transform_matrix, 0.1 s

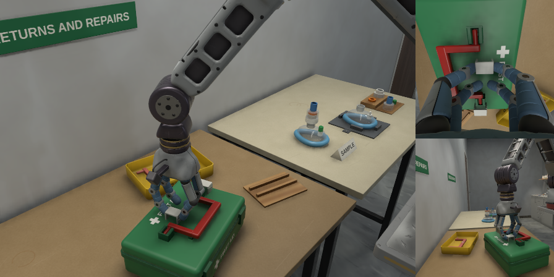R 714 358 111, 0 0 -100, 95 31 0, 27, tips 18 -21 147, 18 22 148, -18 12 145, -18 -11 145. Camera 234 759 627, 61 -63 -49, -72 -70 0
matrix: -0.310 0.951 -0.002 0.714 0.951 0.310 0.004 0.358 0.004 0.000 -1.000 0.111; gripper: 0.027; thumb: 0.018 -0.021 0.147; index: 0.018 0.022 0.148; middle: -0.018 0.012 0.145; ring: -0.018 -0.011 0.145

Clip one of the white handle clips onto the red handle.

matrix: -0.310 0.951 -0.001 0.714 0.951 0.310 0.003 0.358 0.003 -0.001 -1.000 0.110; gripper: 0.010; thumb: 0.018 0.016 0.124; index: 0.018 -0.029 0.110; middle: -0.018 -0.028 0.113; ring: -0.018 0.028 0.114
